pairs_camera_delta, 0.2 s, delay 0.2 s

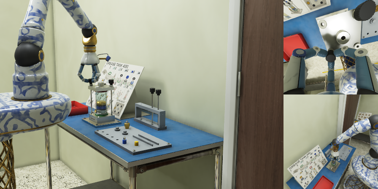R -251 -60 1832, 0 98 18, -21 18 -96, 19, tips 0 -17 131, 15 8 132, -15 10 132. Base. Camera 472, 0 -98 -19

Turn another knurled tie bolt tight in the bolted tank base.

position x=-1 y=+0 z=+1 rotation rx=+0.0 ry=-2.2 rz=-0.4 grip=+3 thumb thumb_x=+0 thumb_y=-2 thumb_z=+0 index index_x=+1 index_y=+1 index_z=+0 middle middle_x=-1 middle_y=+1 middle_z=+0 | base forward=+0 left=+0 turn_left=+0.0
